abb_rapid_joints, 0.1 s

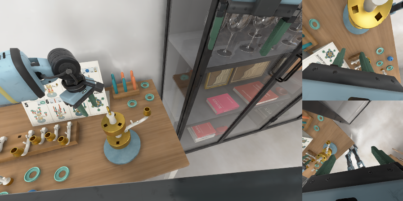R joints 139 46 -96 100 -64 104 -104, 429 -245 501, 0 0 -100, -33 -94 0, 110. L joints 100 42 -91 100 -94 86 -62, 486 208 233, 0 0 -100, -87 49 0, 44. Torso joints 484. Base. Camera 133 -12 664, 65 -5 -75, -8 -100 0
T_ROB_R: MoveAbsJ [138.8,45.8,-95.7,99.9,-63.7,104.2,-104.5], vmax, fine, tool0;
T_ROB_R: g_MoveTo 110.0;
T_ROB_L: MoveAbsJ [100.2,42.5,-90.9,99.7,-94.3,86.1,-62.2], vmax, fine, tool0;
T_ROB_L: g_MoveTo 43.8;
Set_torso [484.3];
Set_base [0.0,0.0,0.0];

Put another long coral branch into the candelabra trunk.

T_ROB_R: MoveAbsJ [138.9,46.0,-95.7,100.2,-63.7,104.3,-104.5], vmax, fine, tool0;
T_ROB_L: MoveAbsJ [100.3,42.5,-90.9,99.9,-94.3,86.1,-61.9], vmax, fine, tool0;
Set_base [5.3,24.0,5.2];
